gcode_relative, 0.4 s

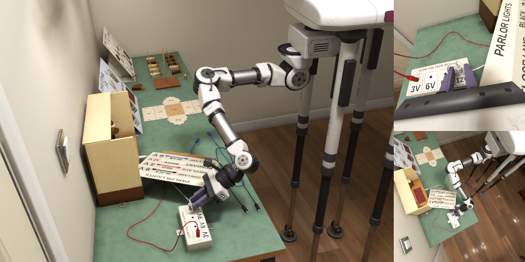R 687 406 879, 81 9 -58, 12 -99 1, 23. Base. Camera 697 1276 1680, -4 -86 -52, -99 9 -7

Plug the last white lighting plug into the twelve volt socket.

G91 G1 X-5.0 Y0.3 Z3.4 A0.0 B0.0 C0.0 S22.7
